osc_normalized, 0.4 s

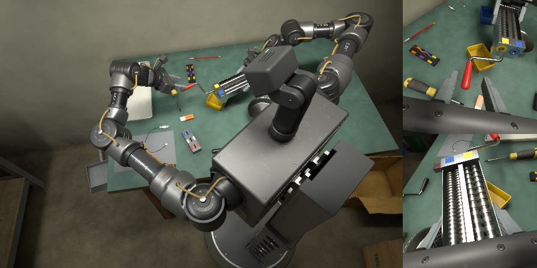R 400 -276 132, 21 73 -65, 96 -27 0, 74. L 560 -64 182, -19 -72 -67, -96 27 -1, 44. Base. Camera -71 366 1059, 38 -32 -87, -70 -71 -5

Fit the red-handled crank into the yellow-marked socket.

[0.000, 0.000, 0.000, 0.000, 0.000, 0.000, -0.16, -0.076, 0.190, 0.395, 0.000, 0.000, 0.000, 0.20, 0.000, 0.000, 0.000]
